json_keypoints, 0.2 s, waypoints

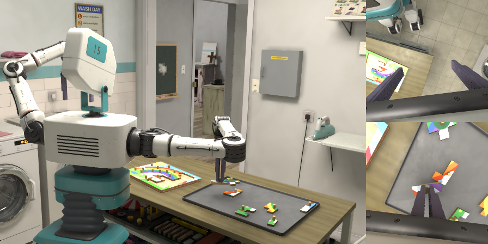R 346 -463 87, 0 -1 -100, -8 -100 1, 9. L 356 236 406, 0 0 -100, 0 100 0, 128. Base. Camera -1274 -708 697, 95 25 -21, 26 -97 2
{"right": {"points": [346.6, -462.6, 206.5, 347.4, -448.7, 86.5, 345.0, -477.9, 86.6]}, "left": {"points": [356.0, 235.7, 525.6, 355.9, 309.8, 405.7, 355.9, 161.8, 405.6]}, "base": [0.0, 0.0, 0.000]}

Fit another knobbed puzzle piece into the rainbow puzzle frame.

{"right": {"points": [383.7, -370.1, 206.6, 387.2, -361.2, 86.5, 380.1, -379.9, 86.6]}, "left": {"points": [356.8, 235.4, 525.7, 356.7, 309.4, 405.7, 356.7, 161.4, 405.7]}, "base": [-0.4, 0.0, -0.001]}
